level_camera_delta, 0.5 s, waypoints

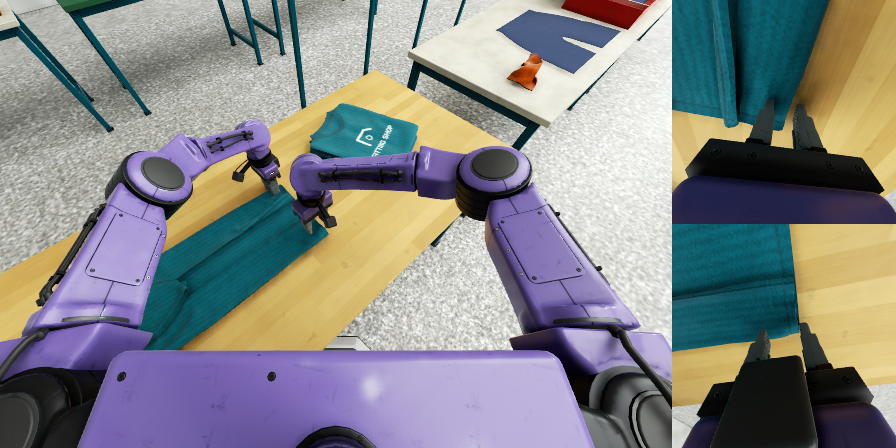R -59 624 363, 0 100 0, 74 0 67, 45. L -214 670 525, 4 100 -4, -67 5 74, 28. Base. Head 0 60. Camera 1487, 0 87 50, 100 0 0

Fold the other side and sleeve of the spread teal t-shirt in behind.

L508499492500500500524 B500500500
